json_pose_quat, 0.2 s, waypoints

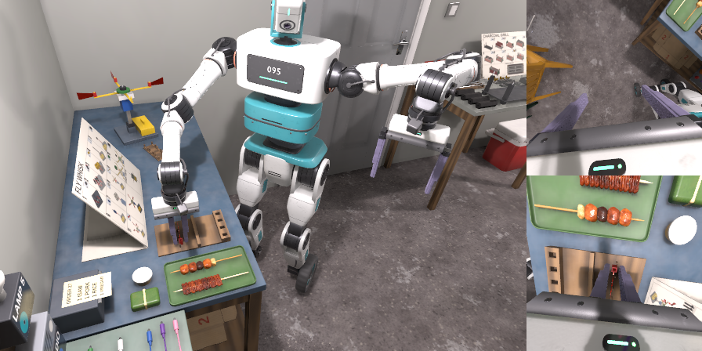R 588 -90 29, 0 0 -100, 71 -70 0, 22. L 351 472 325, 0 0 -100, 0 -100 0, 128. Base. Camera 1170 453 871, -72 -33 -60, -45 89 5
{"right": {"position": [0.588, -0.090, 0.029], "rotation": [0.001, -0.922, -0.386, -0.001], "gripper": 0.022}, "left": {"position": [0.351, 0.472, 0.325], "rotation": [0.000, 1.000, 0.001, 0.000], "gripper": 0.128}, "base": [0.000, 0.000, 0.000]}

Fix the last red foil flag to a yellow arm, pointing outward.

{"right": {"position": [0.588, -0.090, 0.025], "rotation": [0.000, -0.924, -0.382, -0.002], "gripper": 0.019}, "left": {"position": [0.352, 0.471, 0.325]}}
